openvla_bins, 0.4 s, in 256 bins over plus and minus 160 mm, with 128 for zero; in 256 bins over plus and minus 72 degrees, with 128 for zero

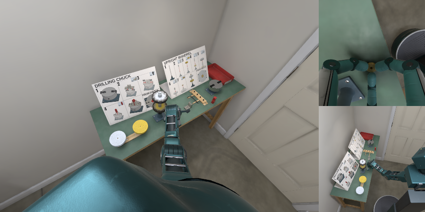R 95 116 940, 0 62 79, -36 73 -57, 17, tips 0 -17 137, 14 8 136, -15 8 137. Base. Head 46 52. Camera 825, 0 -61 -79

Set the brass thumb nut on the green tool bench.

128 131 133 128 128 128 5 128 128 128 128 128 128 129 127 128 128 128 128 128 128
